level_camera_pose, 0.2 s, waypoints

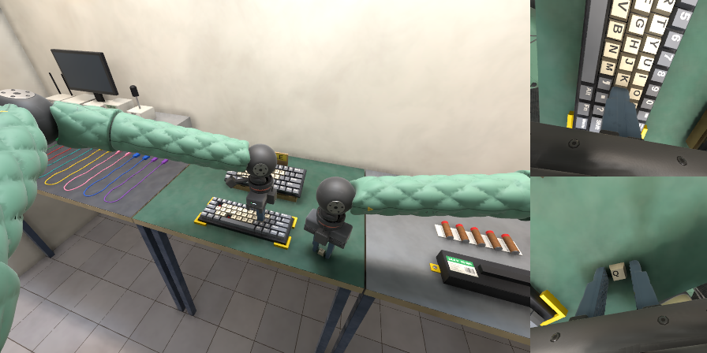R 162 566 404, 0 100 0, 82 0 -57, 28. L -14 536 508, 0 100 0, 32 0 95, 0. Camera 579, 0 60 80, 100 0 0
R541641351500600500582500443028 L497634377500600500532500595000

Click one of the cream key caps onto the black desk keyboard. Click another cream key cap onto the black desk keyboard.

R541642351500600500582500443000 L497636377500600500533500594000
